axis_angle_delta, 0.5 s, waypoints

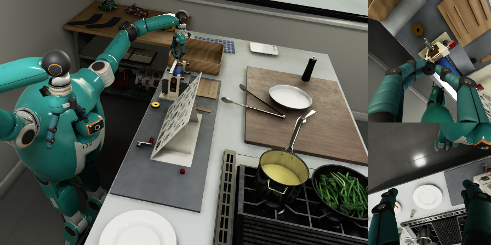R 278 -265 405, 0 0 -100, 0 100 0, 126, tips 0 -75 146, 12 74 147, -12 74 147. L 184 752 210, -1 1 -100, 89 -45 -1, 16, tips 0 18 144, 12 -14 145, -12 -16 146. Base. Camera 870 -827 1078, -27 73 -62, 90 42 10

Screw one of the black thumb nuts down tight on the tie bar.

right position: -0.1 0.0 0.0; rotation: 0.25 -0.97 0.02 0.1
left position: -0.2 0.0 0.1; rotation: -0.01 0.01 -1.00 62.3; gripper: 0.1; thumb: 0.0 -2.1 -1.0; index: 0.0 1.3 -0.6; middle: 0.0 1.6 -0.7
base: 0.0 0.0 0.0
